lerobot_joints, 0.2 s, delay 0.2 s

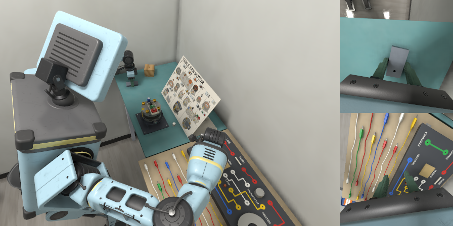R joints 139 58 -118 100 -77 84 -83, 497 -355 1012, -1 -1 -100, 86 52 -1, 42. L joints 106 68 -98 87 88 -75 2, 497 475 866, 1 0 -100, 30 95 0, 45. Torso joints 440. Base. Camera 158 -608 1794, 35 56 -75, 87 -50 3
{"right_j1.pos": 139.2, "right_j2.pos": 57.5, "right_j3.pos": -117.8, "right_j4.pos": 99.7, "right_j5.pos": -77.2, "right_j6.pos": 83.5, "right_j7.pos": -83.1, "right_grip.pos": 38, "left_j1.pos": 105.6, "left_j2.pos": 67.6, "left_j3.pos": -97.8, "left_j4.pos": 86.9, "left_j5.pos": 88.0, "left_j6.pos": -75.0, "left_j7.pos": 2.4, "left_grip.pos": 41, "t1.pos": 440.2, "forward.pos": 0.0, "left.pos": 0.0, "turn_left.pos": 0.0}

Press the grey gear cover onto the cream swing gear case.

{"right_j1.pos": 139.2, "right_j2.pos": 57.6, "right_j3.pos": -117.8, "right_j4.pos": 99.7, "right_j5.pos": -77.2, "right_j6.pos": 83.5, "right_j7.pos": -83.1, "right_grip.pos": 38, "left_j1.pos": 106.2, "left_j2.pos": 67.7, "left_j3.pos": -97.4, "left_j4.pos": 87.5, "left_j5.pos": 88.0, "left_j6.pos": -76.0, "left_j7.pos": 2.0, "left_grip.pos": 1, "t1.pos": 440.2, "forward.pos": 0.0, "left.pos": 0.0, "turn_left.pos": 0.0}
